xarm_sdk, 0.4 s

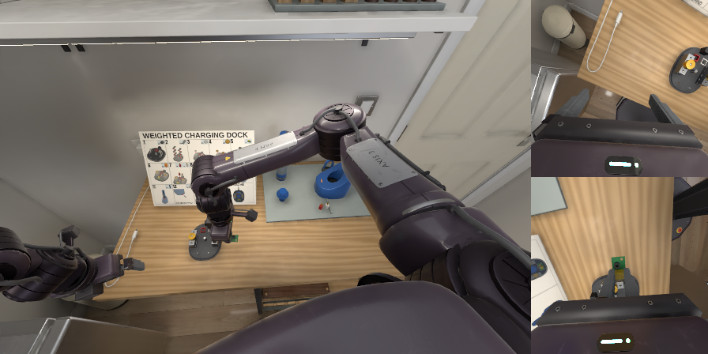R 427 -28 85, -1 0 -100, -91 41 1, 15. L 412 270 135, 24 0 -97, 0 -100 0, 110. Base. Camera 129 -29 681, 61 -27 -75, -40 -92 0
right.set_servo_cartesian([427.2, -28.2, 84.5, 179.6, -0.4, -114.5])
right.set_gripper_position(115)
left.set_servo_cartesian([412.2, 270.0, 135.4, 179.9, -14.0, 0.0])
left.set_gripper_position(850)
base.move(0.0, 0.0, 0.0)

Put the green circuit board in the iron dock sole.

right.set_servo_cartesian([442.9, 61.5, 63.7, 179.9, -0.1, -110.9])
right.set_gripper_position(0)
left.set_servo_cartesian([412.4, 269.9, 135.0, 179.9, -14.1, 0.0])
base.move(0.0, -0.1, 0.0)
